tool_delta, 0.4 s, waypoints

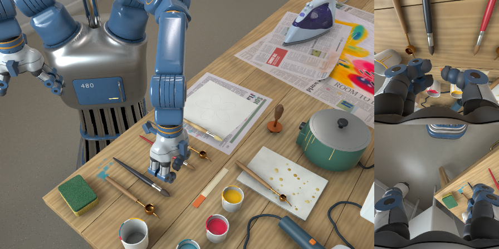R -391 518 631, 0 100 0, 99 0 12, 115, tips 0 -72 116, 15 70 117, -15 70 117. L -38 656 480, 0 98 -20, 62 16 77, 13, tips 0 19 108, 15 -17 110, -15 -17 109. Camera 747, 0 72 70, 100 0 0

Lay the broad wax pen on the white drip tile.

R500500500 L578426512498513498499t500500500i500500500m500501499
